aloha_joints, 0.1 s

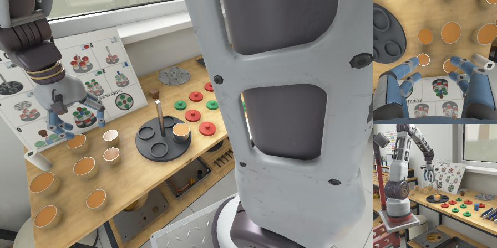R joints -38 17 108 0 55 -59, 691 300 128, 0 -1 -100, -13 99 -1, 62, tips 18 -39 147, 18 39 146, -18 39 147, -18 -39 147. Torso joints 352. Base. Camera 304 159 462, 62 -26 -74, -39 -92 0
[-0.659, 0.301, 1.892, -0.008, 0.954, -1.035, 0.49, 0.018, -0.039, 0.147, 0.018, 0.039, 0.146, -0.018, 0.039, 0.147, -0.018, -0.039, 0.147, 0.352, 0.000, 0.000, 0.000]

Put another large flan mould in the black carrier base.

[-0.759, 0.350, 1.842, -0.004, 0.948, -0.795, 0.49, 0.018, -0.039, 0.147, 0.018, 0.039, 0.146, -0.018, 0.039, 0.146, -0.018, -0.039, 0.147, 0.352, 0.000, 0.000, 0.000]
